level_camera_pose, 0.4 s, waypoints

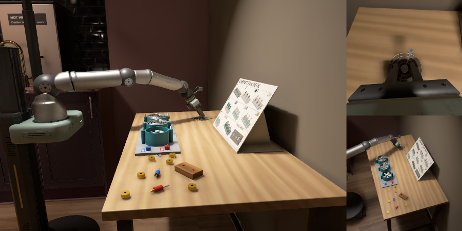R 176 347 1496, 55 82 15, 27 0 -96, 33. Camera 374, 0 23 97, 100 2 0
R544587624555582515527500404033

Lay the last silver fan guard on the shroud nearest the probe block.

R544588624555582515527500404033
